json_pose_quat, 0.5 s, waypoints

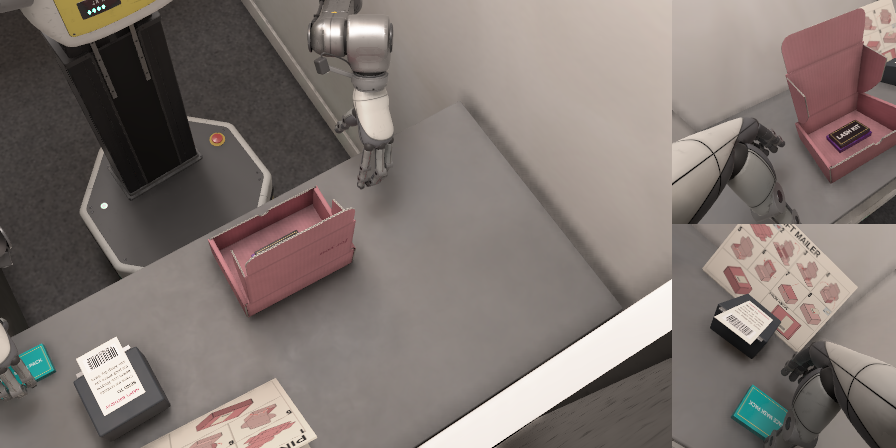R 454 -474 932, -1 -7 -100, 99 -10 0, 84, tips 10 1 134, 25 101 136, 6 101 136, -11 102 132. L 488 219 988, -10 -26 -96, -98 16 6, 104, tips 9 10 133, 25 -112 135, 6 -112 136, -12 -113 132. Base. Camera 958 -236 2170, -29 27 -92, 59 80 5
{"right": {"position": [0.454, -0.474, 0.932], "rotation": [0.022, 0.742, 0.670, -0.027], "gripper": 0.084, "thumb": [0.010, 0.001, 0.134], "index": [0.025, 0.101, 0.136], "middle": [0.006, 0.101, 0.136], "ring": [-0.011, 0.102, 0.132]}, "left": {"position": [0.488, 0.219, 0.988], "rotation": [0.124, 0.643, -0.753, 0.066], "gripper": 0.104, "thumb": [0.009, 0.010, 0.133], "index": [0.025, -0.112, 0.135], "middle": [0.006, -0.112, 0.136], "ring": [-0.012, -0.113, 0.132]}, "base": [0.000, 0.000, 0.000]}

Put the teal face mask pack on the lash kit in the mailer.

{"right": {"position": [0.453, -0.475, 0.908], "rotation": [0.025, 0.742, 0.670, -0.025], "thumb": [0.010, 0.000, 0.134], "middle": [0.006, 0.100, 0.136], "ring": [-0.011, 0.101, 0.132]}, "left": {"index": [0.025, -0.113, 0.135], "middle": [0.006, -0.112, 0.135]}}
